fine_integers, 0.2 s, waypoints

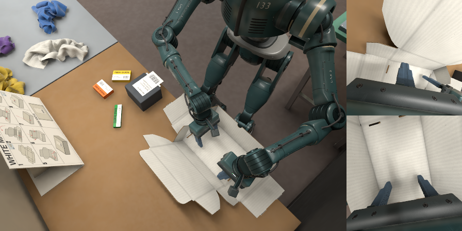R 486 126 33, 4 24 -97, 99 -17 0, 70. L 592 262 91, 19 -35 -92, -6 -94 34, 0. Base. Camera 856 346 1001, -33 -35 -88, -65 76 -7
48632,12626,3326,-22690,-19128,-2806,6951,59214,26218,9125,27724,-341,2838,0,0,0,0

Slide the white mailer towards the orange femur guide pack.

48628,12623,1226,-22725,-19083,-2864,6951,59821,26191,9421,27733,-159,3205,0,15,-5,-2
